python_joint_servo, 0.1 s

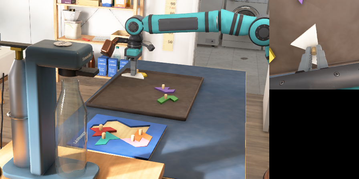R joints 3 30 67 0 82 1, 950 -44 79, 0 -1 -100, 7 100 -1, 12. Camera 612 1732 633, 17 -93 -33, -98 -20 4
arm.servo_j([0.047, 0.523, 1.174, -0.007, 1.435, 0.019])
arm.gripper.move(0.012)

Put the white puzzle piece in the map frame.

arm.servo_j([-0.026, 0.525, 1.165, 0.000, 1.449, 0.021])
arm.gripper.move(0.000)
